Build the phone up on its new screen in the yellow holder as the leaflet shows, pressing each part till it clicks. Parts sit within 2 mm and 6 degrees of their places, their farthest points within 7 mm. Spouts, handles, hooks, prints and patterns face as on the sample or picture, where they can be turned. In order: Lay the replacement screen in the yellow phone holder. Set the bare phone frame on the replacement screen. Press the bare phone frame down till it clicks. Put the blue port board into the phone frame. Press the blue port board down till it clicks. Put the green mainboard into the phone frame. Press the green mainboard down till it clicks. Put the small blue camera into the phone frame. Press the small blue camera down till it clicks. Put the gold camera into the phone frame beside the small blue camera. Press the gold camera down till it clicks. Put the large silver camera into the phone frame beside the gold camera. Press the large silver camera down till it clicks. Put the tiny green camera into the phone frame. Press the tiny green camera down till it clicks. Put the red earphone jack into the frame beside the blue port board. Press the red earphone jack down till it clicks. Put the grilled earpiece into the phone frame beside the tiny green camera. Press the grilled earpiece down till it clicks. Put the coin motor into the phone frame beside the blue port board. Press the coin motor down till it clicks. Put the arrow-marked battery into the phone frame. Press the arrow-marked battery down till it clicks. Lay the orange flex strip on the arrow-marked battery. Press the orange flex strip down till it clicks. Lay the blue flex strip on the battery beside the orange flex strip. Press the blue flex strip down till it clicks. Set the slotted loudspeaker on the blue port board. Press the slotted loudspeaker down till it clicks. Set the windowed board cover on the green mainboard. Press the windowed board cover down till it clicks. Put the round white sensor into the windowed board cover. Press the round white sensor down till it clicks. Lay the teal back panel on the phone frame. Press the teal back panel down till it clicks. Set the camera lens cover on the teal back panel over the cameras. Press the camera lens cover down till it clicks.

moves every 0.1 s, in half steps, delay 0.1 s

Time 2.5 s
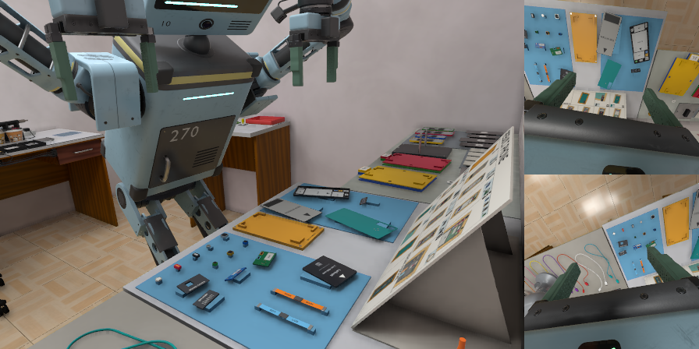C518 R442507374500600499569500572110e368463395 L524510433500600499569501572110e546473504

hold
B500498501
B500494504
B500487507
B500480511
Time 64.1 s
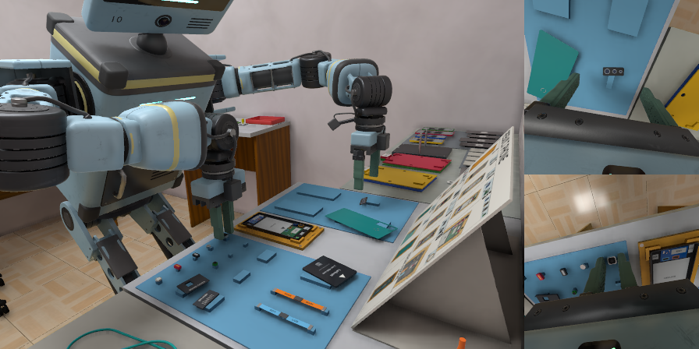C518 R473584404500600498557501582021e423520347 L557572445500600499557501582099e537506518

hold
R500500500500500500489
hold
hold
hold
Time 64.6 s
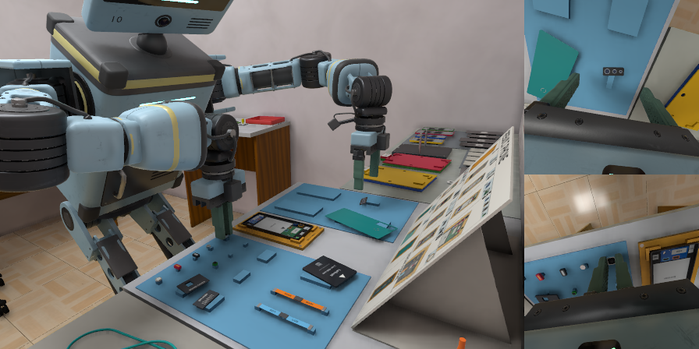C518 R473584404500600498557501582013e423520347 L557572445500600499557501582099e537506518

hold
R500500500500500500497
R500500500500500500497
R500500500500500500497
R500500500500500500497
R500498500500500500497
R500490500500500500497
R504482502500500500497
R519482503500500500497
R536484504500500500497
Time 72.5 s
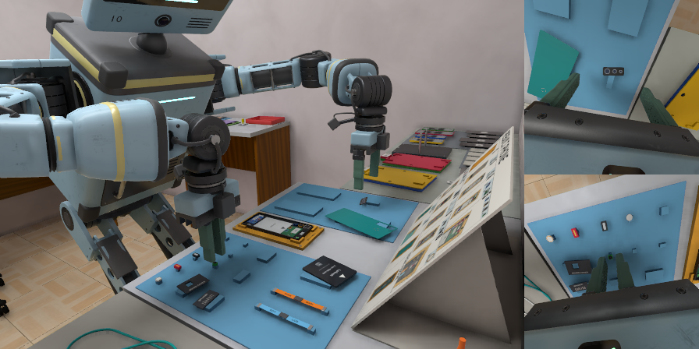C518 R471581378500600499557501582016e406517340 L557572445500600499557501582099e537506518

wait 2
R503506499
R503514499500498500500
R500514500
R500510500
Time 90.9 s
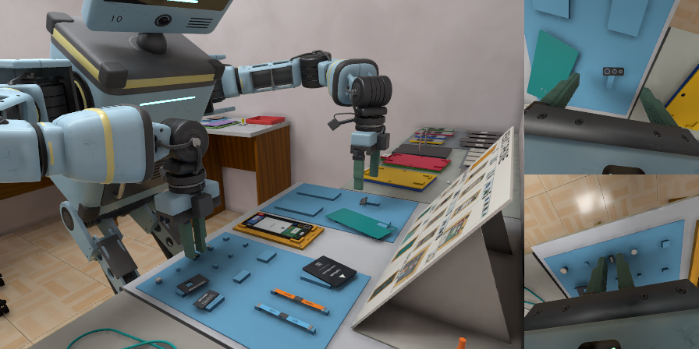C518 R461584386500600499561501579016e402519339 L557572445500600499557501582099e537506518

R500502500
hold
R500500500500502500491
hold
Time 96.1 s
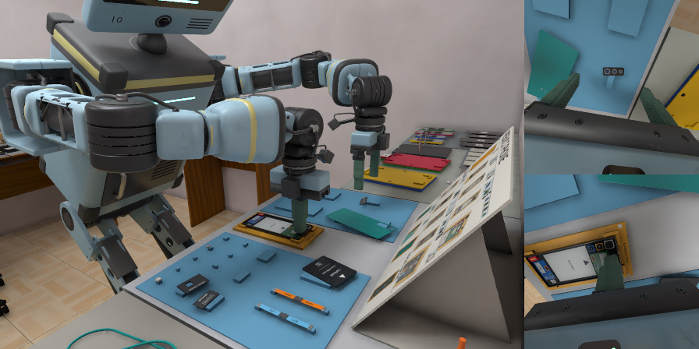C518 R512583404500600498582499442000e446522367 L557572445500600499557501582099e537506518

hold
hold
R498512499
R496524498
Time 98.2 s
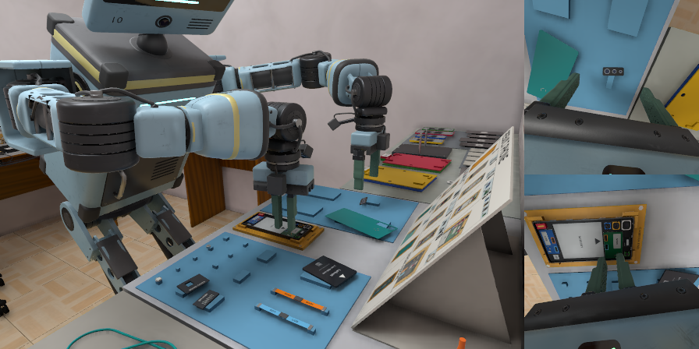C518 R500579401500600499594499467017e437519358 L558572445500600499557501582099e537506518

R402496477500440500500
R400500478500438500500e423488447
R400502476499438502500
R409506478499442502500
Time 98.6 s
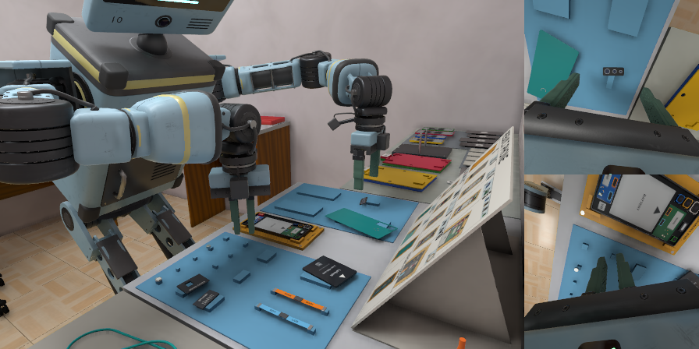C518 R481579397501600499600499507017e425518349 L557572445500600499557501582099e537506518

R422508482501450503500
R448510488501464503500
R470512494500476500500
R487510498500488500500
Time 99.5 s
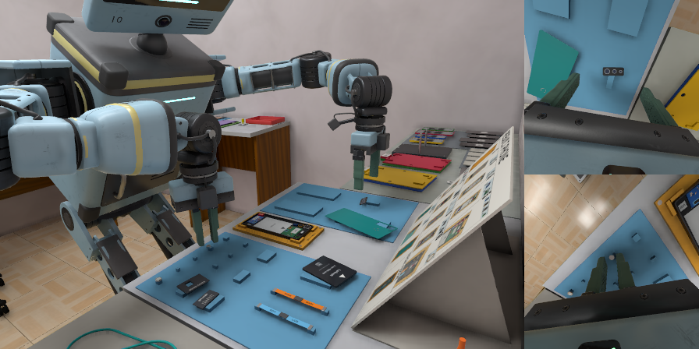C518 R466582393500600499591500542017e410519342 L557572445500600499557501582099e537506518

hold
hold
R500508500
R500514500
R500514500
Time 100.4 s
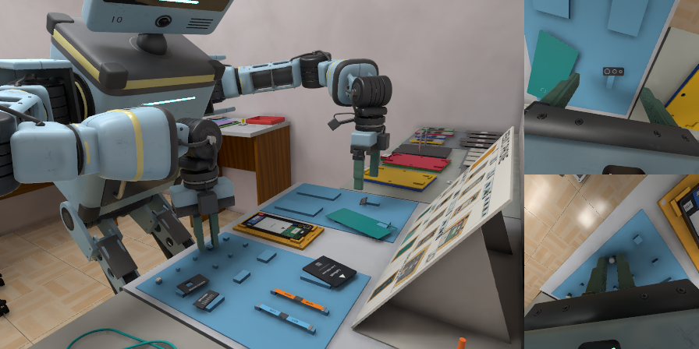C518 R466584393500600499591500542017e410521342 L557572445500600499557501582099e537506518

R500500500499500502490
hold
R500500500500500500500
hold
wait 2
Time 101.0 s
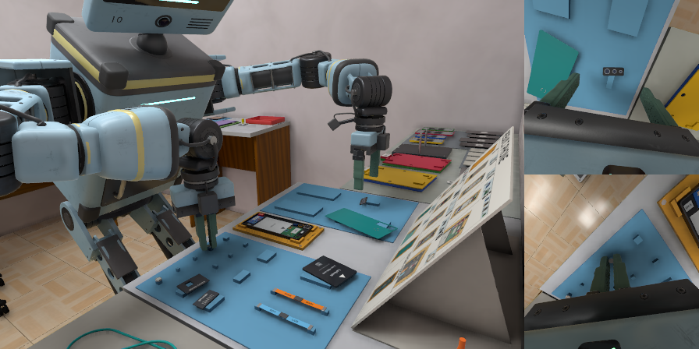C518 R466584393500600499591501542008e411520342 L557572445500600499557501582099e537506518

R500490500
R503482504500498500500
R515478519500488500500
R529480536500476500500e547484518
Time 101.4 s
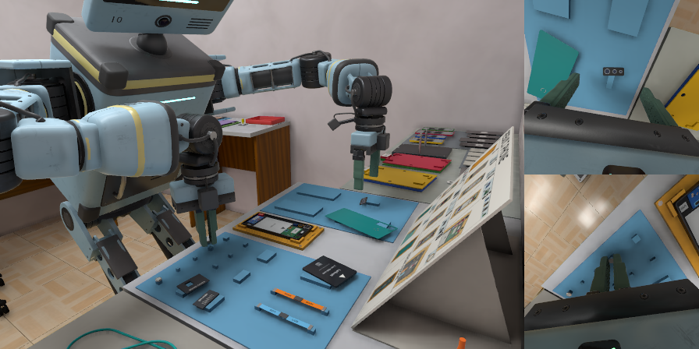C518 R466582394500600499590501543008e411520342 L557572445500600499557501582099e537506518

R548486557500464500500e571488532
R559494571500456500500e586496547
R561502575500454500500e585502553
R557506570500458500500e575506552
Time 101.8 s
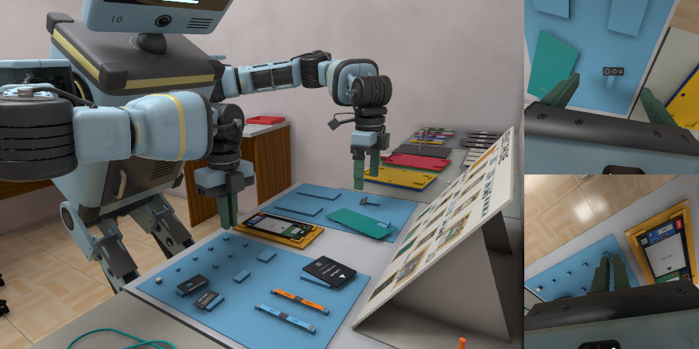C518 R479579409500600499571501570008e430518351 L558572445500600500557501582099e537506518

R542512552501466498500e551508541
R522514528501478498500
R508510511501488498500
hold
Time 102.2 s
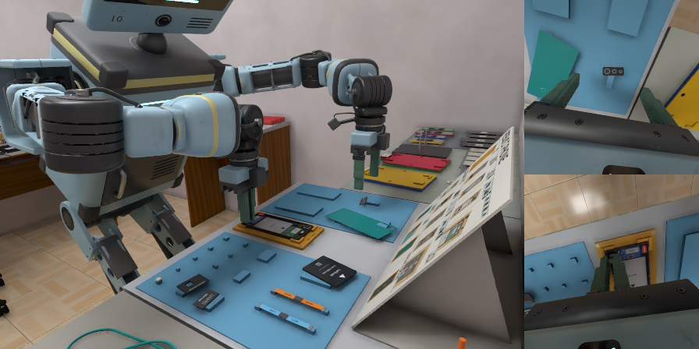C518 R485582416500600499558501582008e437519357 L557572445500600499557501582099e537506518

R501500498500500500500
hold
R500498500
hold
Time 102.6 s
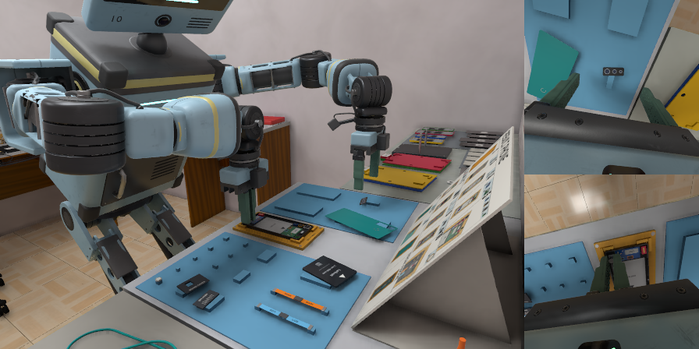C518 R485582416500600499557501582008e437519358 L557572445500600499557501582099e537506518

hold
hold
R500504500
R500506500500502500500
R500506500
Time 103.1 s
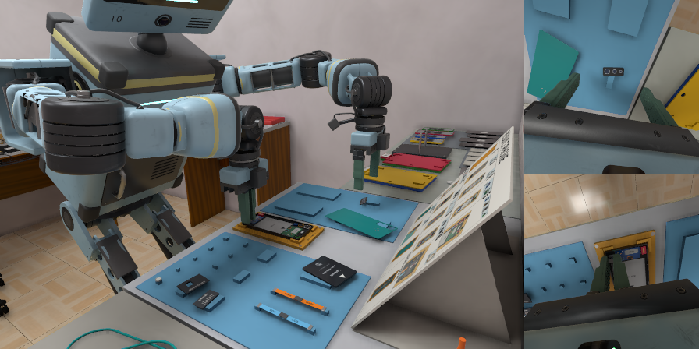C518 R485582416500600499557501582008e437519358 L557572445500600499557501582099e537506518

R500504500
R500504500
R500502500500500500505
hold
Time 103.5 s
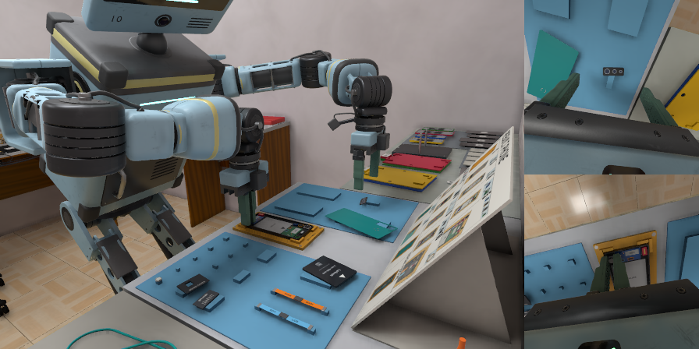C518 R485583416500600499558501582008e437520358 L557572445500600499557501582099e537506518

hold
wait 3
R500496500
R500494500500500500487
R501496503
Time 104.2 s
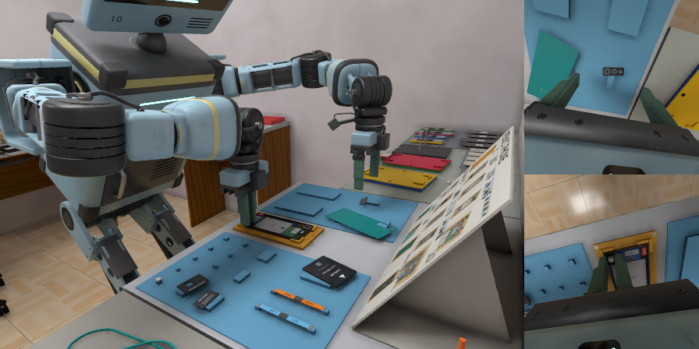C518 R485583416500600499558501582012e437520358 L557572445500600499557501582099e537506518

R502500505
R502504505
R501508503
hold
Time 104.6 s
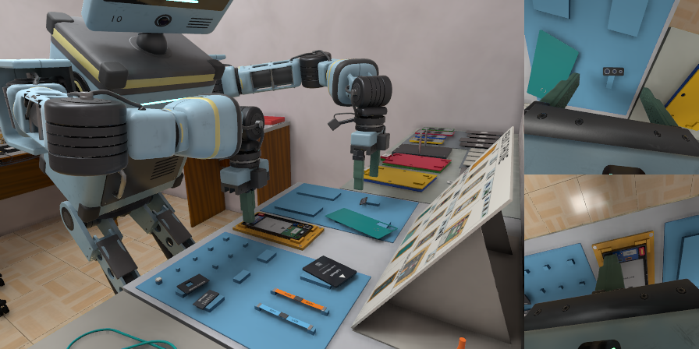C518 R486583417500600499558501582000e438520358 L558572445500600499557501582099e537506518

hold
R500502500
hold
hold
R498512499
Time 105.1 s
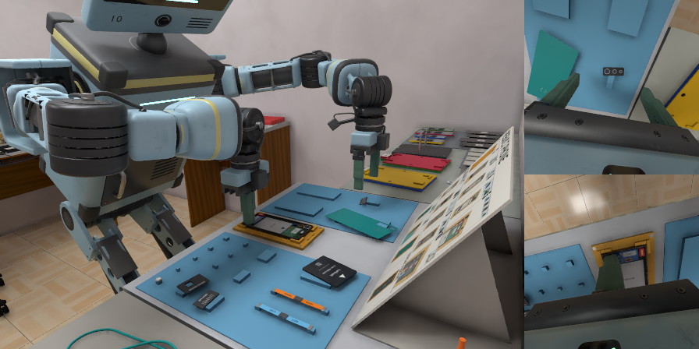C518 R486583417500600499558501582000e438520358 L557572445500600499557501582099e537506518

R496522500
R494532499
R492540498
R490542497
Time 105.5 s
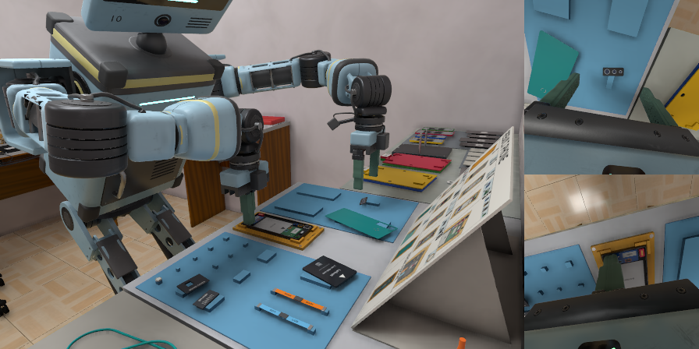C518 R486584417502600498558500582000e438521358 L557572445500600499557501582099e537506518

R492538498
R495522497
R498506499
R498502499
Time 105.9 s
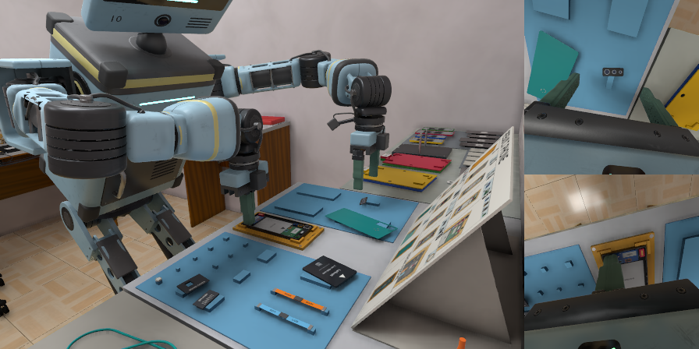C518 R486584417502600498558500582000e438521358 L557572445500600499557501582099e537506518

hold
hold
hold
R500494500
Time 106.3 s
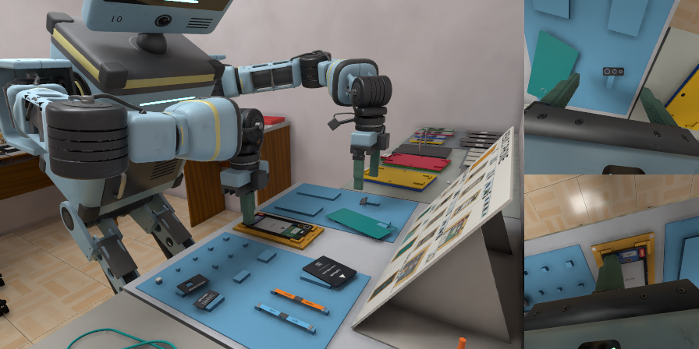C518 R486584417501600499558501582000e438521358 L557572445500600499557501582099e537506518

R502486496500498500500
R512484484500486500500
R525486468500474500540e495482493
R538488450500460500540
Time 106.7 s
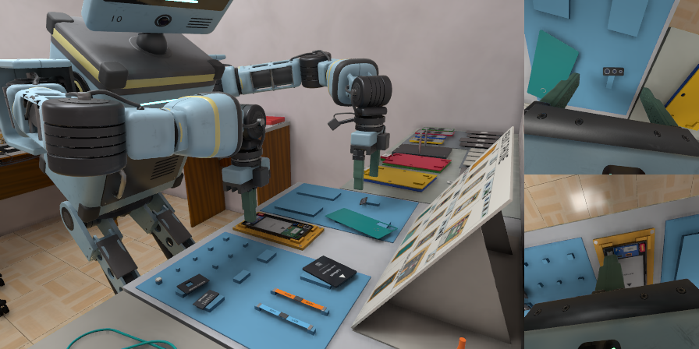C518 R487581415500600499552501586000e437520358 L557572445500600499557501582099e537506518

R548490434500450500540
R557494423500442500540
R562496419500436500540
R563498417500434500534e505494504
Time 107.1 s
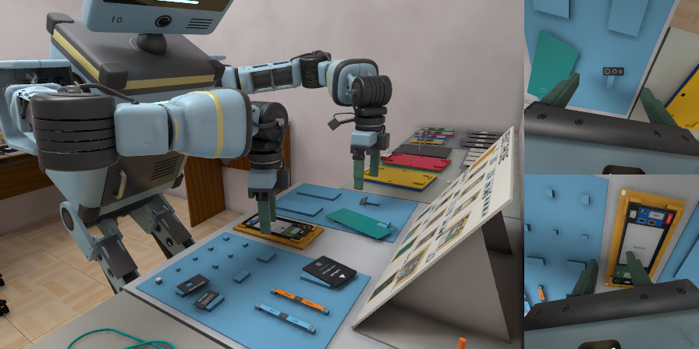C518 R500579398500600499510501600061e436518356 L557572445500600499557501582099e537506518

R564498415500434500500e509494509
R564500415499432497500e517500515
R562504419499434497500e522504519
R557506425498440499500
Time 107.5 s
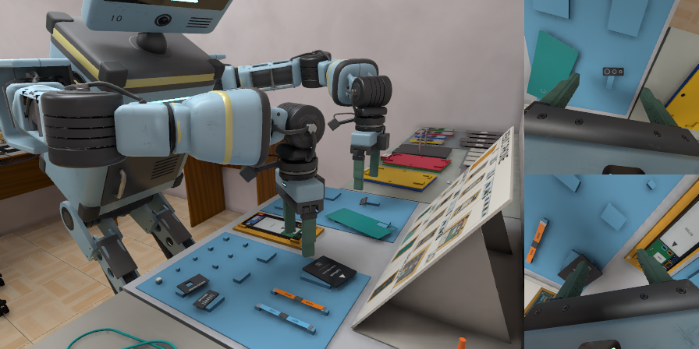C518 R511578381500600500467500594080e438517358 L557572445500600500557501582099e537506518

R549510437498448499500
R534510457498460499500
R519512476498474499500
R509508491500486500500
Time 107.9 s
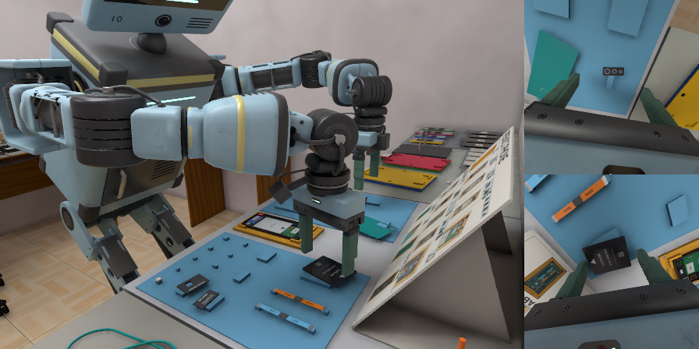C518 R520580369500600499437500578080e443519364 L558572445500600499557501582099e537506518

hold
hold
hold
hold
R500508500498500499500
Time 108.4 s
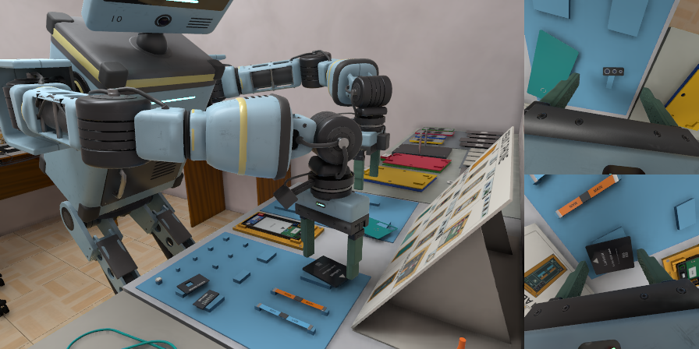C518 R521581369500600500434500575080e444520365 L557572445500600499557501582099e537506518

R500514500
R500514500
R500510500
R500506500
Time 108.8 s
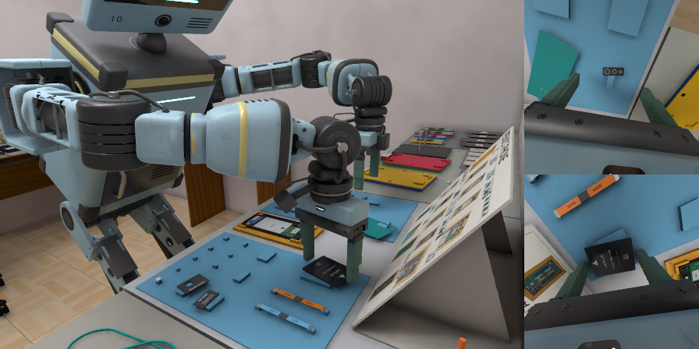C518 R521583369500600499434501575080e444521365 L557572445500600499557501582099e537506518

hold
hold
R500500500501500498488
hold
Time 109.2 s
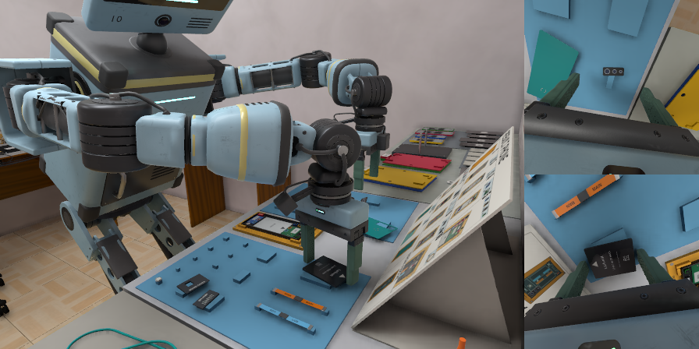C518 R521584369500600499434501575080e444521365 L557572445500600499557501582099e537506518

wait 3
R500500500500500500496
hold
hold
R500490500
R498482504
R490480520500498500500
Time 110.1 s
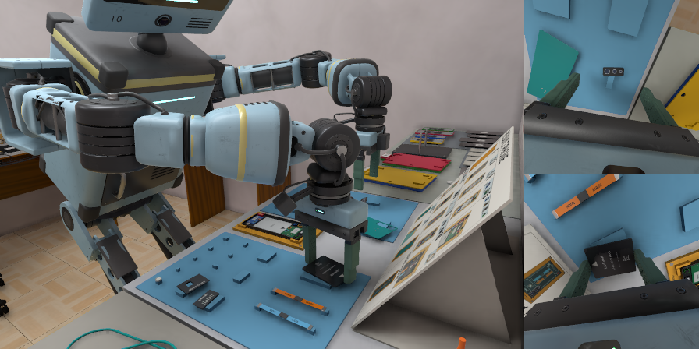C518 R521583369501600499434501575071e444521364 L558572445500600499557501582099e537506518

R479484539500494500500
R469488558500490500500e488486483
R462492573499488502500e487486485
R457496588499488502500e491492491
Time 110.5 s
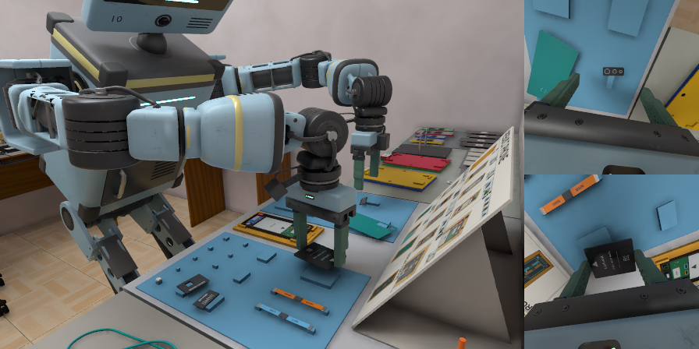C518 R516579379501600499430502571071e441518361 L557572445500600499557501582099e537506518

R451498596502486501500e495496496
R450500598502486501500
R451504596502486501500
R456506590502486501500
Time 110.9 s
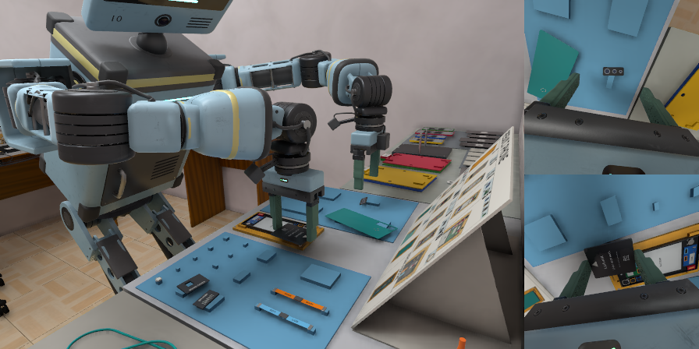C518 R506579399501600499423502564071e440518360 L557572445500600500557501582099e537506518

R463510575501488503500
R475514552499492502500
R486512529500496500500
R494508513e502498501
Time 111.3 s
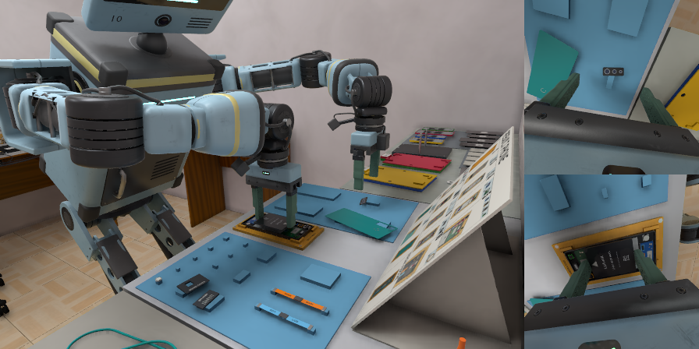C518 R499582413500600498419501558071e443519363 L557572445500600499557501582099e537506518

hold
hold
R500498500
hold
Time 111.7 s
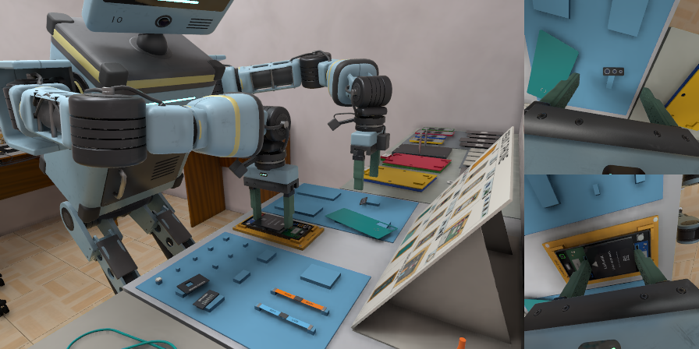C518 R499582414500600499418501558071e443519363 L557572445500600499557501582099e537506518

hold
R500502500500498500500
R500506500
R500508500
hold
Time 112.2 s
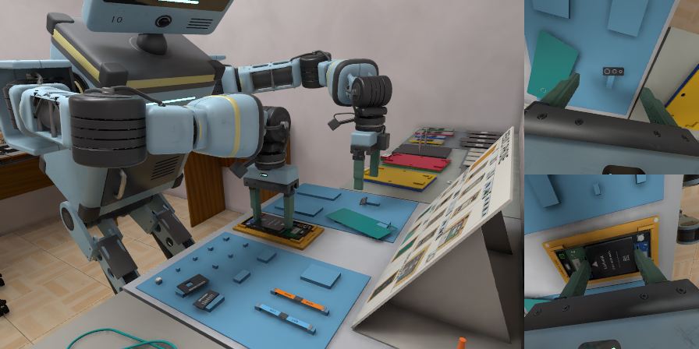C518 R499583414500600499418501557071e443519363 L557572445500600499557501582099e537506518

R500502500
R500500500502500501510
R500500500502500501505
hold
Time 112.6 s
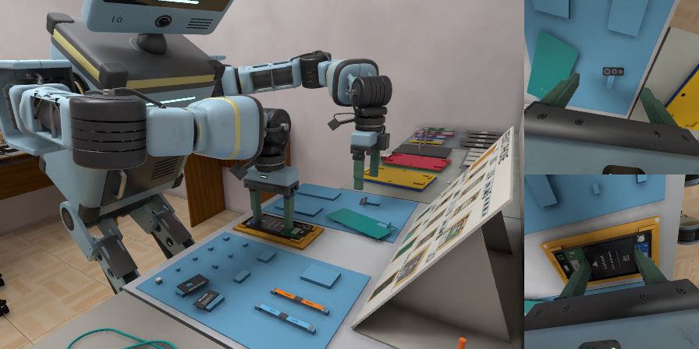C518 R499584414500600499418501557075e443520363 L557572445500600499557501582099e537506518

hold
hold
hold
R500494500
R500490500500500500460
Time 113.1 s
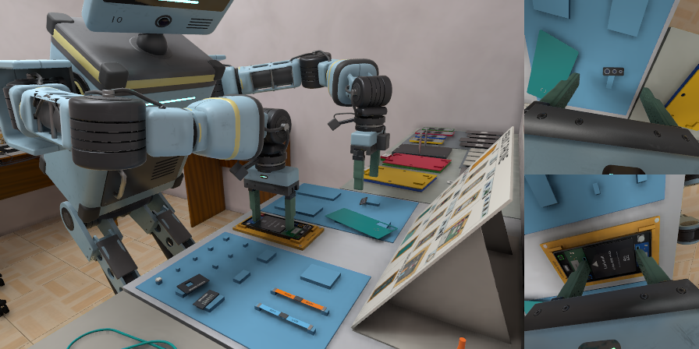C518 R499583414500600499418500557076e443520363 L557572445500600499557501582099e537506518

R506492496500500500460
R510498494500500500460
R507500495500500500460
R502502496500500500464
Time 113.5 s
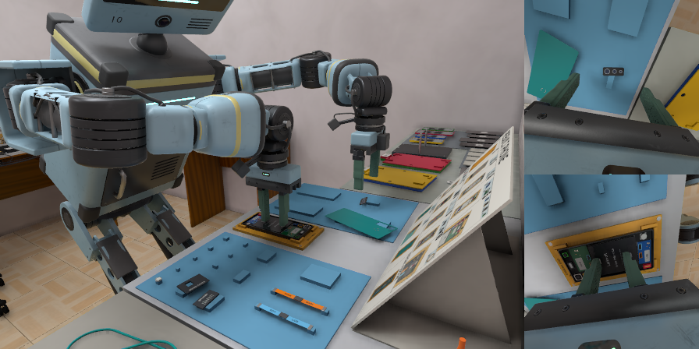C518 R500582413500600500418500557022e443519363 L558572445500600499557501582099e537506518

R500502500
hold
R500506500
R500508500
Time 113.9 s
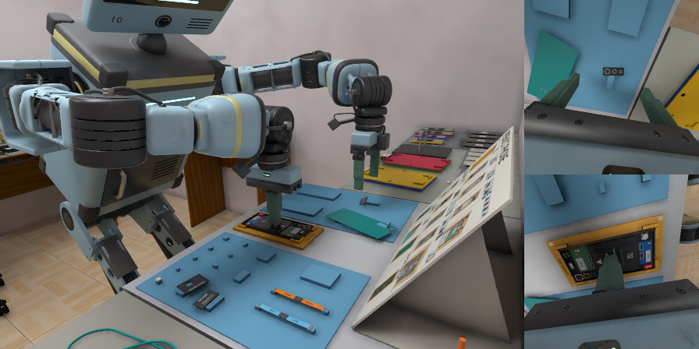C518 R500583413500600500418500557000e443520363 L557572445500600499557501582099e537506518

R500506500
hold
hold
R498514499
R496524500
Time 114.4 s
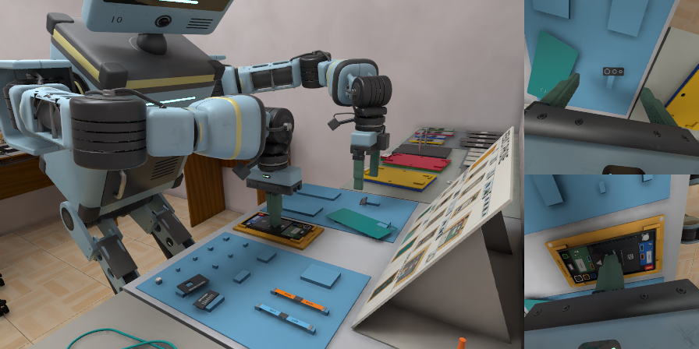C518 R500583413500600499418500557000e443520363 L557572445500600499557501582099e537506518

R494532499500500500500
R492540498
R492542498
R492540498
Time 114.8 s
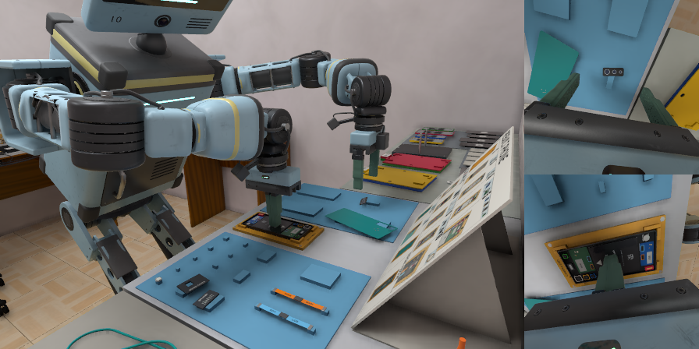C518 R500584413502600499418502557000e442520363 L557572445500600499557501582099e537506518

R496524500
R498508499
R500504500
R500504500
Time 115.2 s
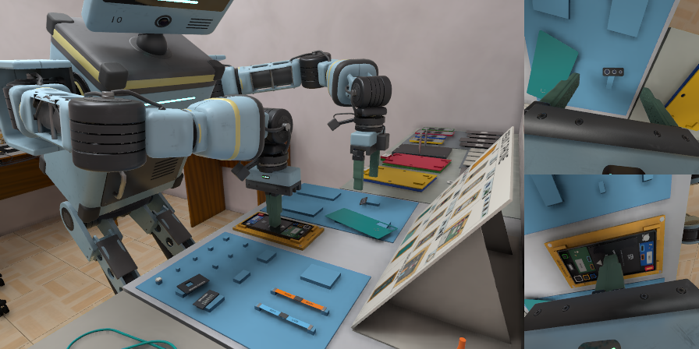C518 R500583413501600499418501557000e443520363 L558572445500600500557501582099e537506518

hold
hold
R500496500
R499490497500502500500
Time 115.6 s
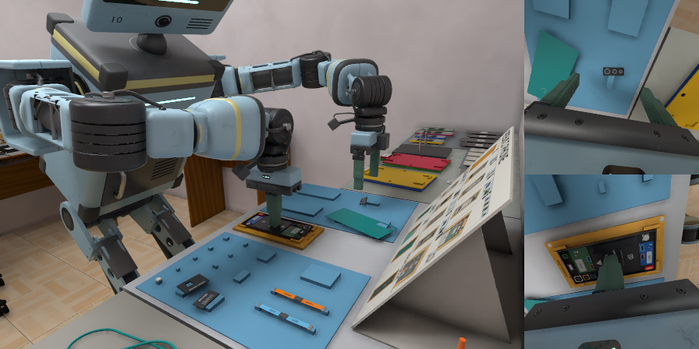C518 R500583413500600499418501557000e443520363 L557572445500600499557501582099e537506518

R502486483500514500500e493484492
R504486464500526500516
R508488444500540500500
R507494430500550500500
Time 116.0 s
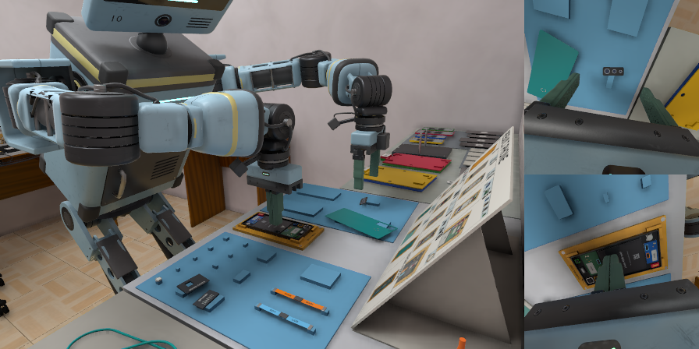C518 R501580406501600499430501571015e440518360 L557572445500600499557501582099e537506518

R509494418500558500500
R509496413500562500500
R511496410500564500500e475494479
R511498410500564500500e477492480
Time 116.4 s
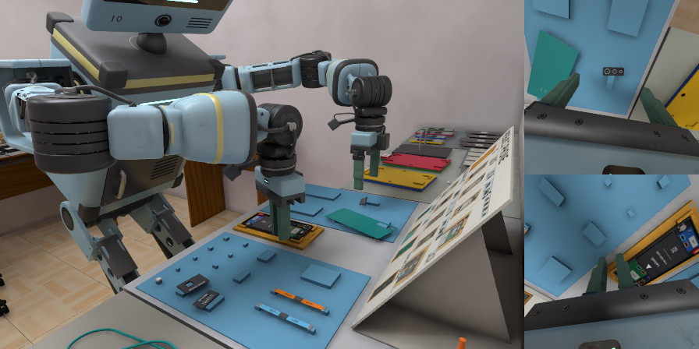C518 R502579390501600499463501593016e435518355 L557572445500600499557501582099e537506518

R511498410500564500500e479496483
R510500407500566500500
R512500408500564500500
R510506411499562502500
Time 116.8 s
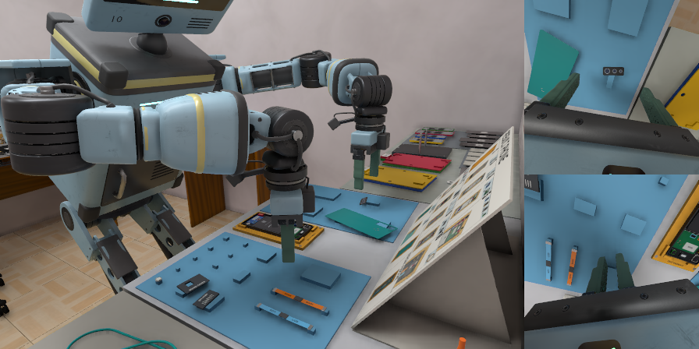C518 R504579367500600500517500598016e429518351 L557572445500600499557501582099e537506518

R510506420498558499500
R509508431498552499500
R506510452500538500500
R504510473500524500500e505498503
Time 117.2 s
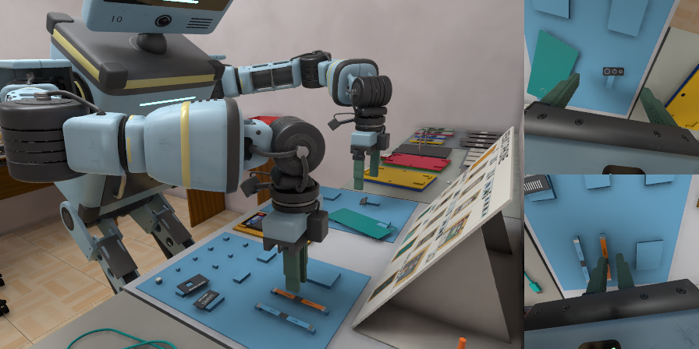C518 R506580354500600499551500586016e429519351 L557572445500600499557501582099e537506518

R503506490498512499500
hold
hold
hold
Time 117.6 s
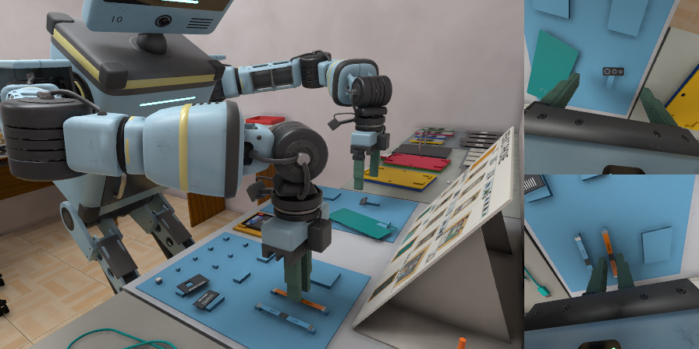C518 R506581351501600499558501582016e430519351 L557572445500600499557501582099e537506518

R498506499
R497512501
R499514502
R500512500
hold
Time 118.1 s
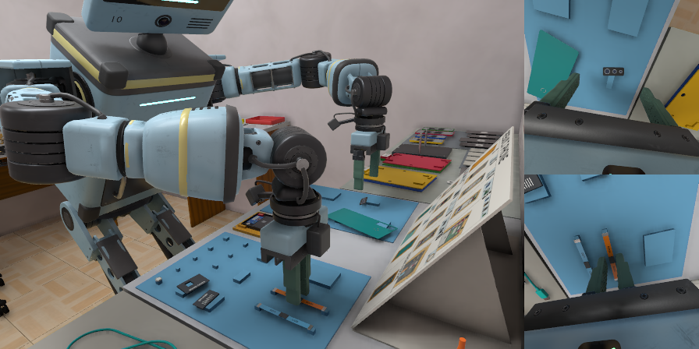C518 R506583351501600499557501582016e429520351 L557572445500600499557501582099e537506518

hold
hold
R500500500502500501491
hold
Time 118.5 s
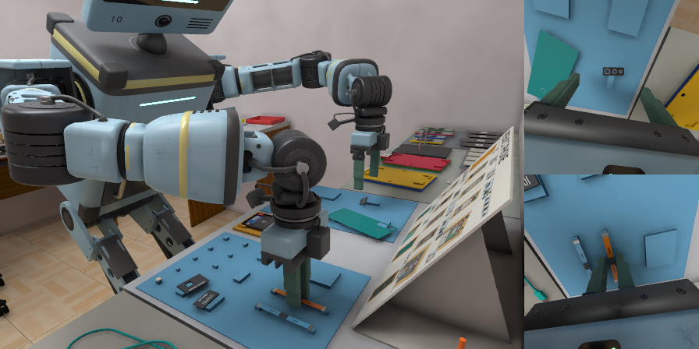C518 R506584351500600499557501582016e429520351 L557572445500600499557501582099e537506518

R500500500500500500500
hold
hold
hold
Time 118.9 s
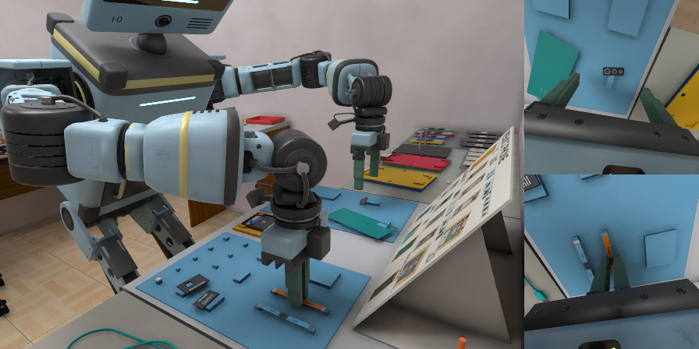C518 R506584351500600499557500582008e429520351 L557572445500600499557501582099e537506518

R500490500
R500482504
R498480521
R495484542
